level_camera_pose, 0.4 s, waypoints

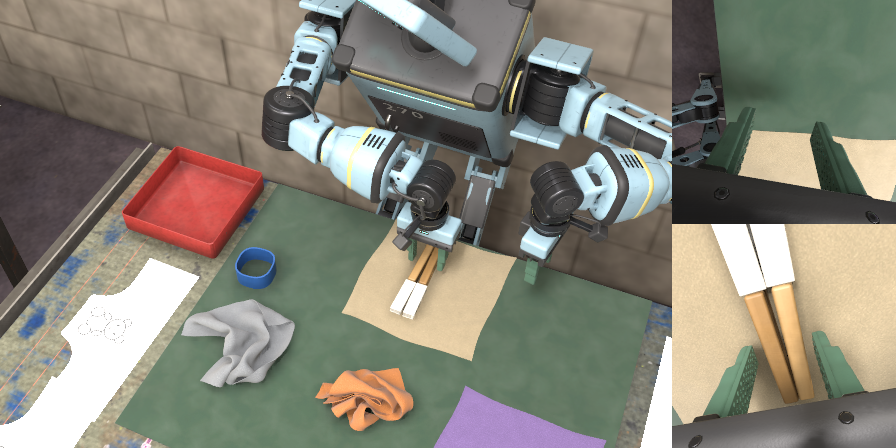R 135 1271 1011, 1 100 1, -89 1 45, 50. L 331 1212 940, 1 100 1, -58 1 -82, 50. Base. Camera 2158, -3 75 66, 100 3 0
R534818503501600501411501545050 L583803485501600501442501418050 B500500500

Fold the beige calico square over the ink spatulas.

R532813501501600501411501545047 L578804491500600501424501435050
